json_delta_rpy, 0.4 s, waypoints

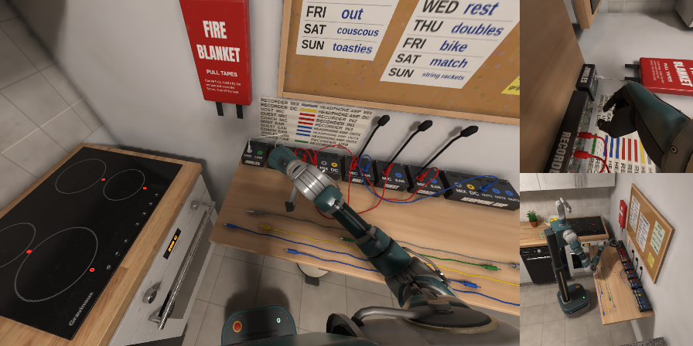R 585 -151 1027, 73 -34 -59, 52 84 16, 8, tips 15 30 124, 15 63 125, 6 43 75, -10 41 66, -22 39 60. Base. Head -7 52. Camera 128 -13 1537, 62 -7 -78, -12 -99 0

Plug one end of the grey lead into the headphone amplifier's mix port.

{"arm": {"position": {"x": -99.0, "y": -103.5, "z": 26.1}, "rotation": {"roll": 4.2, "pitch": 4.1, "yaw": -28.6}, "grip": 0.09, "thumb": {"thumb_x": 0.1, "thumb_y": 0.1, "thumb_z": 0.0}, "index": {"index_x": -0.2, "index_y": 0.1, "index_z": 0.0}, "middle": {"middle_x": 0.3, "middle_y": 0.4, "middle_z": -0.3}, "ring": {"ring_x": 0.0, "ring_y": -0.1, "ring_z": -0.3}, "little": {"little_x": 0.2, "little_y": 0.0, "little_z": 0.1}}}
